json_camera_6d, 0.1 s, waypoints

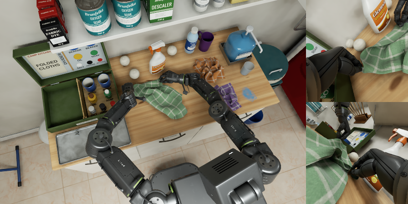R 52 -129 1291, -66 14 74, -72 -39 -57, 0, tips 13 31 105, 19 43 106, 2 43 106, -11 38 103, -24 40 92. L -129 -63 1234, -3 23 97, 15 96 -23, 0, tips 13 -34 104, 18 -44 106, 4 -35 104, -10 -38 102, -23 -40 92. Base. Camera 2077, 1 -37 -93
{"right": {"position": [0.052, -0.129, 1.291], "rotation": [-0.209, 0.909, -0.360, -0.722, -0.392, -0.570], "gripper": 0.000, "thumb": [0.013, 0.031, 0.105], "index": [0.019, 0.043, 0.106], "middle": [0.002, 0.043, 0.106], "ring": [-0.011, 0.038, 0.103], "little": [-0.024, 0.040, 0.092]}, "left": {"position": [-0.129, -0.063, 1.234], "rotation": [0.988, -0.141, 0.066, 0.152, 0.962, -0.226], "gripper": 0.000, "thumb": [0.013, -0.034, 0.104], "index": [0.018, -0.044, 0.106], "middle": [0.004, -0.035, 0.104], "ring": [-0.010, -0.038, 0.102], "little": [-0.023, -0.040, 0.092]}, "base": [0.000, 0.000, 0.000]}

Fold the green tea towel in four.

{"right": {"position": [0.053, -0.129, 1.291], "rotation": [-0.212, 0.909, -0.358, -0.722, -0.393, -0.569], "gripper": 0.000, "thumb": [0.016, 0.062, 0.091], "index": [0.015, 0.024, 0.097], "middle": [0.004, 0.034, 0.101], "ring": [-0.011, 0.038, 0.102], "little": [-0.023, 0.041, 0.092]}, "left": {"position": [-0.128, -0.063, 1.234], "rotation": [0.989, -0.134, 0.062, 0.144, 0.964, -0.222], "gripper": 0.000, "thumb": [0.015, -0.057, 0.093], "index": [0.017, -0.029, 0.099], "middle": [0.004, -0.032, 0.101], "ring": [-0.010, -0.038, 0.102], "little": [-0.023, -0.040, 0.092]}, "base": [0.000, -0.001, 0.000]}
